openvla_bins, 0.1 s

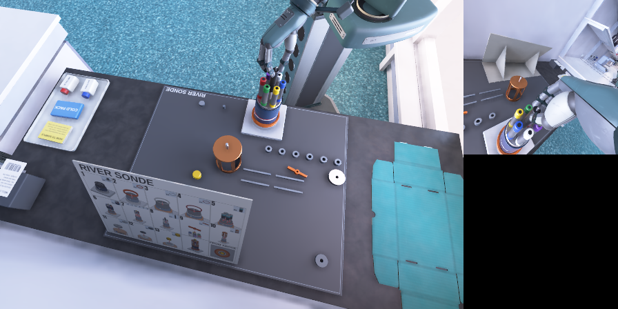R 116 -228 577, 7 56 82, -95 30 -12, 11, tips 16 32 124, 24 59 126, 7 58 126. Base. Camera 732, -2 -36 -93

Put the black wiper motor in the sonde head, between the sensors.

128 128 129 128 128 128 0 128 128 128 128 128 128 128 128 128 128 128 128
